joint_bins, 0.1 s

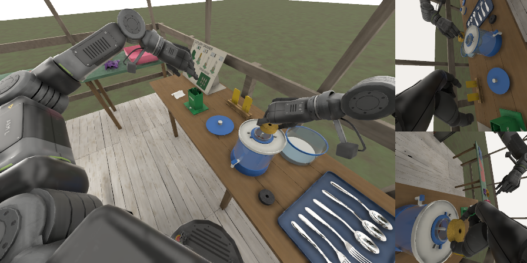R joints -57 139 64 110 116 -32 -53, 482 -56 248, 48 8 -87, -17 99 0, 31, tips 15 15 124, 16 77 125, 6 45 63, -10 43 56, -22 42 51. L joints 105 64 -83 91 118 -62 -80, 550 288 331, 60 -3 -80, 4 100 0, 45, tips 15 -6 125, 15 -87 126, 6 -44 74, -10 -41 65, -22 -39 60. Torso joints 267. Base. Head 24 45. Camera 97 35 575, 60 29 -75, 40 -91 -2

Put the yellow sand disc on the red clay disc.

126 130 126 128 126 132 129 43 128 128 128 128 128 128 128 128 128 128 128 128 128 128 128 128 128 128 128 128 128 128 118 128 128 128 128 128 128 128 128 128 128 128 128 128 128 128 128 128 128 128 128 128
